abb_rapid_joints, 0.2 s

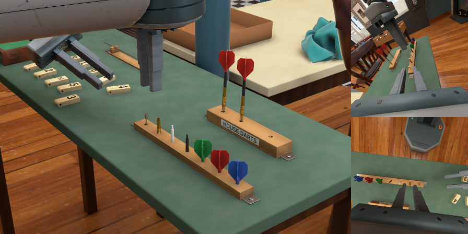R joints 94 21 -93 96 -87 88 -112, 606 -51 988, -1 -1 -100, -11 99 -1, 24. L joints 59 58 -81 129 -138 26 5, 552 84 960, 46 -77 -45, -88 -33 -33, 25. Torso joints 722. Base. Camera 156 -1024 1432, 41 80 -44, 88 -47 -2
T_ROB_R: MoveAbsJ [93.6,21.4,-93.5,95.8,-86.8,88.0,-112.2], vmax, fine, tool0;
T_ROB_R: g_MoveTo 24.1;
T_ROB_L: MoveAbsJ [59.2,58.2,-81.1,129.3,-137.6,25.7,5.4], vmax, fine, tool0;
T_ROB_L: g_MoveTo 24.5;
Set_torso [722.4];
Set_base [0.0,0.0,0.0];

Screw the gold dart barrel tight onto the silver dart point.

T_ROB_R: MoveAbsJ [91.8,19.8,-94.1,93.6,-88.6,86.4,-113.1], vmax, fine, tool0;
T_ROB_L: MoveAbsJ [40.8,52.5,-66.6,130.4,-157.0,31.8,22.1], vmax, fine, tool0;
Set_base [-0.1,0.1,0.0];
